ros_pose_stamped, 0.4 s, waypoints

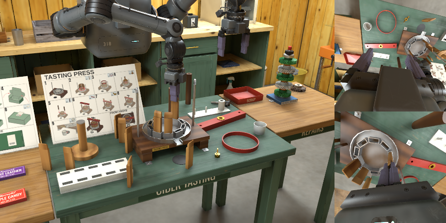R 403 125 966, 0 1 -100, -59 81 1, 6. L 517 315 1175, 0 0 -100, 0 -100 0, 94. Base. Camera 1594 -433 1518, -83 36 -42, 40 92 1
right_pose: {position: {x: 0.4033, y: 0.1247, z: 0.9660}, orientation: {x: -0.310, y: 0.951, z: 0.005, w: 0.003}}
right_gripper: {position: 0.0059}
left_pose: {position: {x: 0.5175, y: 0.3150, z: 1.1750}, orientation: {x: 1.000, y: 0.000, z: 0.000, w: 0.001}}
left_gripper: {position: 0.0940}
base: {forward: 0.0000, left: 0.0000, turn_left: 0.000}

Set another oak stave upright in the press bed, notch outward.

right_pose: {position: {x: 0.4032, y: 0.1249, z: 0.9494}, orientation: {x: -0.310, y: 0.951, z: 0.005, w: 0.003}}
right_gripper: {position: 0.0000}
